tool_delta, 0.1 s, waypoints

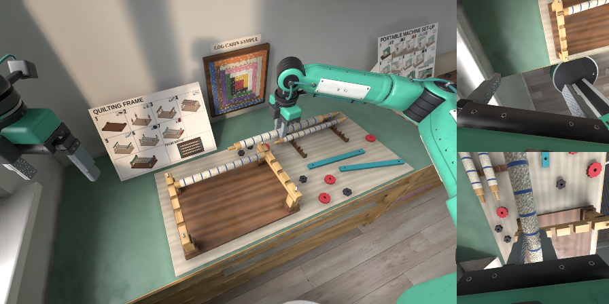R 153 502 535, 1 100 0, 37 -1 -93, 24. L -308 283 218, -1 100 0, 100 1 -6, 110. Base. Camera 709, -4 75 67, 100 5 0

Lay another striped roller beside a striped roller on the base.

R381526503500499499476 L500500500500500500500 B500500500
